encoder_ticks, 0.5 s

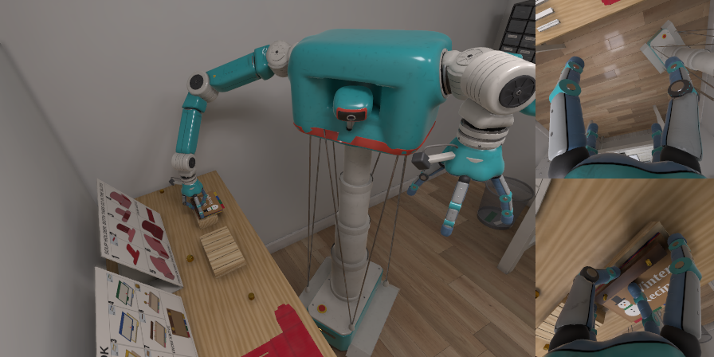R joints 42 70 -86 77 86 -43 -134, 379 -517 64, 1 -1 -100, -89 46 -2, 20, tips 0 -18 123, 76 0 122, 0 15 122, -76 0 122. L joints 67 74 -43 110 -81 107 -38, 410 336 472, 0 0 -100, 0 -100 0, 126, tips 0 73 123, 73 0 123, 0 -73 123, -73 0 123. Torso joints 664. Base. Camera 901 337 851, -61 -53 -59, -59 80 -11
2530,2843,1067,2926,3027,1555,523,20,0,-18,123,76,0,122,0,15,122,-76,0,122,2811,2893,1564,3302,1132,3265,1618,126,0,73,123,73,0,123,0,-73,123,-73,0,123,664,0,0,2048

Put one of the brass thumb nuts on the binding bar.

2556,2904,1080,3004,3024,1517,546,24,0,-19,123,90,0,114,0,18,123,-90,0,114,2811,2892,1564,3302,1131,3266,1618,126,0,73,123,73,0,123,0,-73,123,-73,0,123,664,0,0,2048
